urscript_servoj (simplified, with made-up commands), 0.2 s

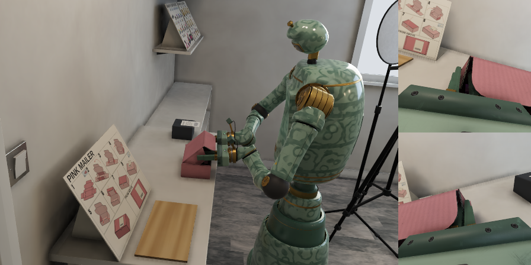R joints 42 27 -88 108 -21 -91 123, 491 -51 903, 99 12 -12, 11 -99 -3, 2. L joints 25 29 -71 114 -27 -97 118, 466 128 902, 98 14 -13, 15 -99 4, 18. Torso joints 336. Base. Camera 269 1468 1551, 14 -92 -37, -98 -18 7
right: servoj([0.7416, 0.4635, -1.5283, 1.8867, -0.3623, -1.5806, 2.1392])
right: rq_move(250)
left: servoj([0.4325, 0.5058, -1.2318, 1.9873, -0.4651, -1.6880, 2.0647])
left: rq_move(213)
set_torso([0.336])
set_base([0.000, 0.000, 0.0000])

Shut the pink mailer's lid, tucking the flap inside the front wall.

right: servoj([0.7423, 0.4650, -1.5284, 1.8886, -0.3550, -1.5756, 2.1377])
right: rq_move(255)
left: servoj([0.4063, 0.5084, -1.2615, 2.0293, -0.4758, -1.7463, 2.0673])
